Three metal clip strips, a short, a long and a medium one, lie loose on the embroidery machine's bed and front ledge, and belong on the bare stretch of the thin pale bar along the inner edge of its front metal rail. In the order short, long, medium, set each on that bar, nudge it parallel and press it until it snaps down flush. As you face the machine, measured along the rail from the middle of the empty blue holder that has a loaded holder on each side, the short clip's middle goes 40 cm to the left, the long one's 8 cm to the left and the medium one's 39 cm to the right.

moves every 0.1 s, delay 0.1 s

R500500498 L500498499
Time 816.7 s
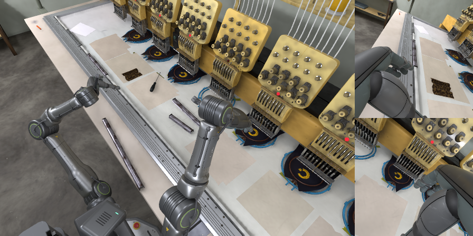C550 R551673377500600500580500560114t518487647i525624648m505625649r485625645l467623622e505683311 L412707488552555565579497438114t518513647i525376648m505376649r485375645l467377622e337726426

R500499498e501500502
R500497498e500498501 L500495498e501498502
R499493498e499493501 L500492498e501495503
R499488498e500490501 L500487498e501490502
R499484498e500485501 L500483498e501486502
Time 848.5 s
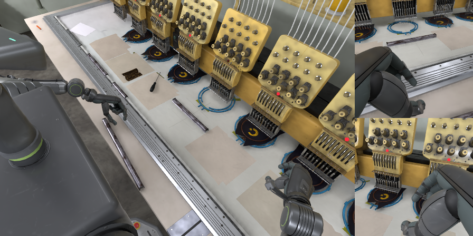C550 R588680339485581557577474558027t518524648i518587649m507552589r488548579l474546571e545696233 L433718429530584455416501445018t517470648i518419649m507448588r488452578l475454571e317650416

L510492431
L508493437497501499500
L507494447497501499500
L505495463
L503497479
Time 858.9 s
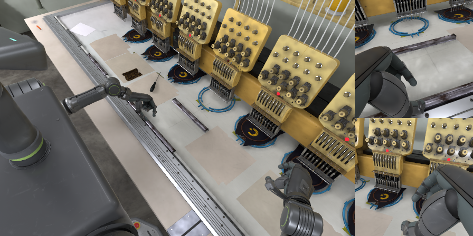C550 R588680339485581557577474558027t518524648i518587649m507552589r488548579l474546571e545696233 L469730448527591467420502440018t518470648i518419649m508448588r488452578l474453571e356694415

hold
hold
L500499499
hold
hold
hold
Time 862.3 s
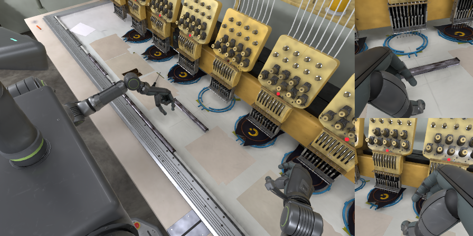C550 R588680339485581557577474558027t518524648i518587649m507552589r488548579l474546571e545696233 L495726456534585459420503440018t517469648i518419649m508448588r488452578l474453571e381699421

L561501517493500496500
L555501515494500497500
L546501513495500497500
L532500509496500498500
L518500505
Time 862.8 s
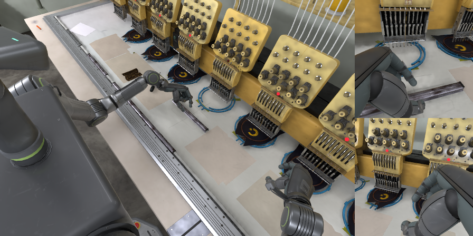C550 R588680339485581557577474558027t518524648i518587649m507552589r488548579l474546571e545696233 L518727462537578450419500441018t517469648i518419649m508448588r488452578l474453571e406698426

hold
hold
hold
hold
hold
hold
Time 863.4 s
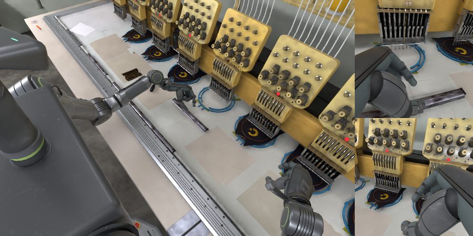C550 R588680339485581557577474558027t518524648i518587649m507552589r488548579l474546571e545696232 L522727463537578449419500441018t517469648i518419649m508448588r488452578l474453571e411697427

L498499500
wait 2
L498509500
L498519500500499500500
L498528500
L498528499
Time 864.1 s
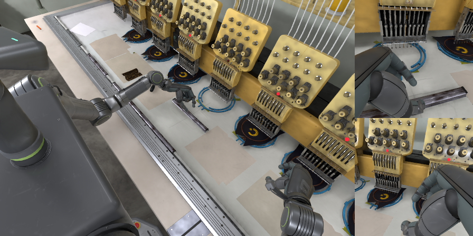C550 R588680339485581557577474558027t518524648i518587649m507552589r488548579l474546571e545696232 L521729463537578449419500441018t517469648i518419649m508448588r488452578l474453571e411698426

L498524499
L499518499
L499511500
hold
hold
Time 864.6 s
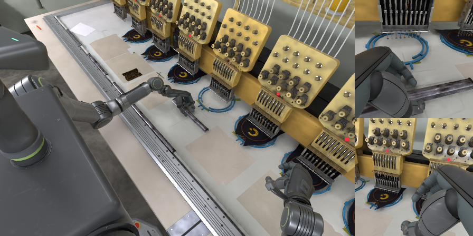C550 R588680339485581557577474558027t518524648i518587649m507552589r488548579l474546571e545696232 L521739463538577449420500440018t517469648i518419649m508448588r488452578l474453571e412699423

Lt501497500i500503500
Lt500494500i500506500
hold
Lt500495500i500506500
Lt500500499i500506500
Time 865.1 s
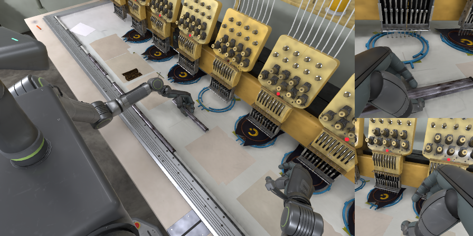C550 R588680339485581557577474558027t518524648i518587649m507552589r488548579l474546571e545696232 L521739463538578449420500440010t518464648i518424650m508448588r488452578l474453571e412699423

Lt500499500i500502500
Lt501494498i501505498m500501499r500500499l501500499
Lt501490498i501506498m500500496r500500496l501500497
hold
Li501507498m500500496r500500496l501500497
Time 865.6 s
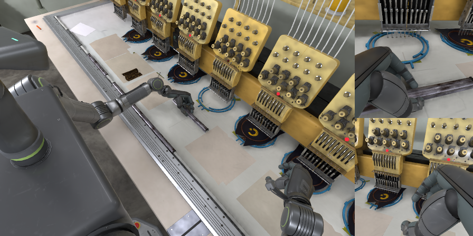C550 R588680339485581557577474558027t518524648i518587649m507552589r488548579l474546571e545696232 L521739463538578449420500440008t518463648i518426649m508448586r488452576l475453569e412699423

Lm500500496r500500497l501500497
Lr500500497
Lm500500496r500500497l500500497
hold
Lm500500496r500499497l500499498
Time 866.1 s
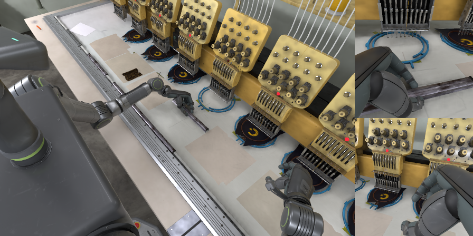C550 R588680339485581557577474558027t518524648i518587649m507552589r488548579l474546571e545696232 L521739463538578449420500440008t518463648i518427649m508447581r489453572l475453566e412699423

hold
hold
L499485499r499498499l500499498
L501472497
L509463488
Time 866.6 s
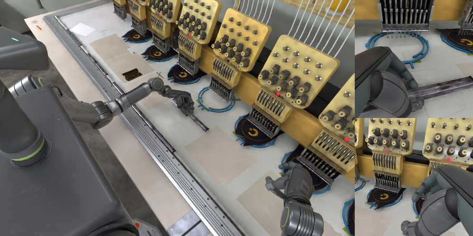C550 R588680339485581557577474558027t518524648i518587649m507552589r488548579l474546571e545696232 L521739463538578449420500440008t518463648i518426649m508447577r489452569l475452563e412699423

L518464476
L530474461
L539485451
L544493445
L546497443
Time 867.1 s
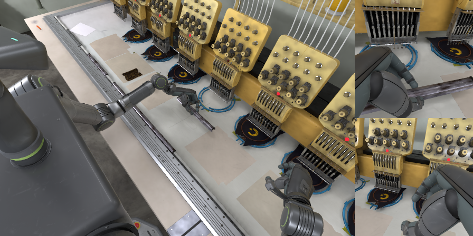C550 R588680339485581557577474558027t518524648i518587649m507552589r488548579l474546571e545696232 L531727451538578450420500440008t518463648i518426649m508447577r488450569l474451562e420703416

L545498443
L545499443
L545498443
L545498443
L545498443
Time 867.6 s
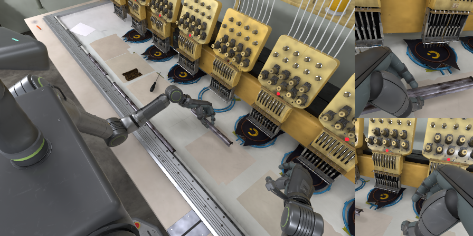C550 R588680339485581557577474558027t518524648i518587649m507552589r488548579l474546571e545696233 L547727430538578449420500440008t518463648i518426649m508447577r488450569l474451562e433707402

L544499444
L540505449
L533512457
L521523472
R498499501 L511529485
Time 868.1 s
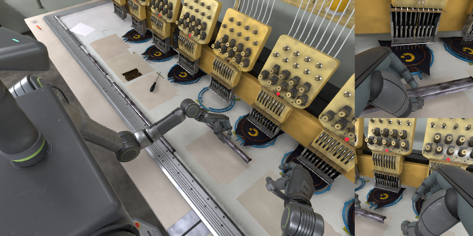C550 R588680339485581557577474558027t518524648i518587649m507552589r488548579l474546571e545696232 L565729409537578449420500440008t518463648i518426649m508447577r488450569l474451562e448706383

L503528495
L500522498t501494499i501505499r500499499
L499513499t500498500i500502500r500499500
Lt500501500i500499500r500501500
Lr500501500
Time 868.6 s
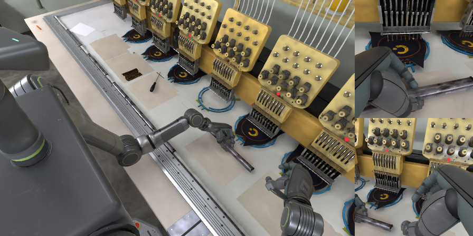C550 R588680339485581557577474558027t518524648i518587649m507552589r488548579l474546571e545696233 L568739405538578449420500440009t518463648i518426650m508447577r488450568l474451562e450707380

Lt500501500
Lt500501500i500499500
Lt500503500i499497500
Lt500506500i499493500m500500502r500501502l500501502
Lr500503504l501503504
Li500496500m500503505r500501507l501502508
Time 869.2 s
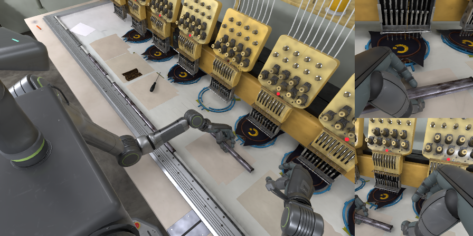C550 R588680339485581557577474558027t518524648i518587649m507552589r488548579l474546571e545696233 L568739405538578450420500440018t517469648i518419650m508448579r488452570l474453563e450707379

Lm499501508r500500506l501501508
Ll500500506
Lr500500503l500499504
Lm500499502l500499501
Lm500499502r500500502
Ll500500499
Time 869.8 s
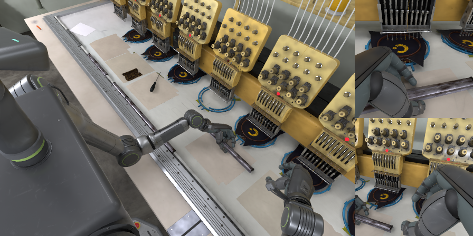C550 R588680339485581557577474558027t518524648i518587649m507552589r488548579l474546571e545696233 L568739405538578450420500440020t517471648i518417650m507449587r488452578l475453572e450707379

hold
hold
hold
L498498500
L498498501
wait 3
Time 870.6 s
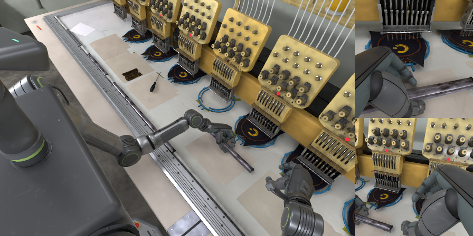C550 R588680339485581557577474558027t518524648i518587649m507552589r488548579l474546571e545696233 L568739405538578449420500440020t517471648i518417650m507448588r488452579l474453571e450707380

R495506510499500501500t500502500i500497500 L499484500501500500500
R492515522499500502500t500505500i500494500 L497469501502500501500
R488525537499500504500 L489455508503500501500t501504500i500496500
R485532546499500505500t500504500i500496500 L477452517503500502500t501505500
R484537552498500506500t500506499i500492498m500500499r500500499l501501499 L463458528
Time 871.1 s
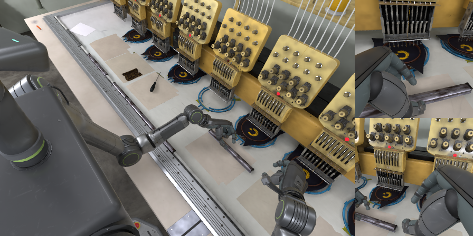C550 R586686346482581556578477558021t518529648i518582650m507552589r488548579l474546571e541700241 L566730406537579451420501440022t518472648i518416650m507448588r488452579l474453571e450706380

R482539554498500506500t499500500i500499500m500501500r501500500l501501500 L453466536
R482539555498500507500t500501500i500497500r501500500 L446474541
R482539555498500506500i500503501m500500501r500500501l500500501 L443477543
R483539554498500506500 L442478543
R483539554498500506500 L442478543
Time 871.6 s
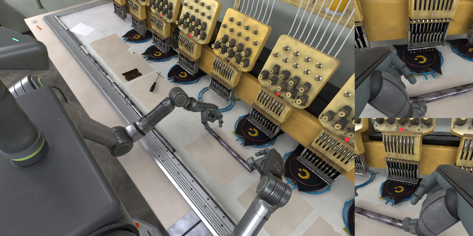C550 R580702368474580554580486559017t518531648i518580649m508552589r489548579l475547571e527709267 L548717421537580453420501440027t518476648i518414650m507448588r488452579l474453571e439708392

R483540554498500506500 L442478543
R483540554498500506500 L443478543
R484539553498500506500 L443478543
R484538551498500506500 L443478543
R487533544498500505500 L444478542
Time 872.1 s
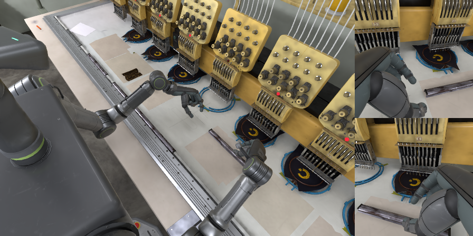C550 R573718390466579551580495560018t518531648i518581650m508552589r488548579l475547571e516709287 L525709439536580453420501440027t518476648i518414650m507448588r488452579l474453571e417705414

R489526535499501504500 L446478541
R494516521 L452481535
R498508509500501501500 L462484528
R500502501 L476489516
L488494508
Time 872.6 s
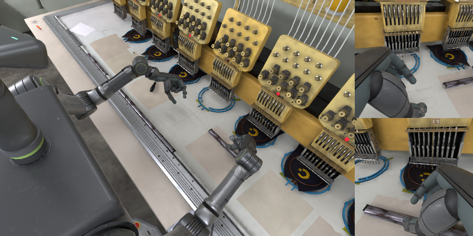C550 R570727402462578550580500560018t518531648i518581650m508552589r488548579l475547571e513706297 L506702454536580452420501440027t518476648i518414650m507448588r488452579l474453571e394693432

L496497502
hold
hold
hold
hold
hold
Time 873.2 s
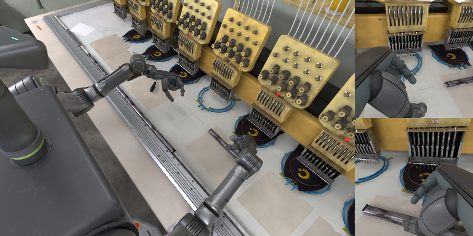C550 R570727402463578550580500560018t518531648i518581650m508552589r488548579l475547571e513706297 L504701456536580452420500440027t518476648i518413650m507448588r488452579l474453571e390690434

L501498497
hold
hold
L500499497
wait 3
R501510498
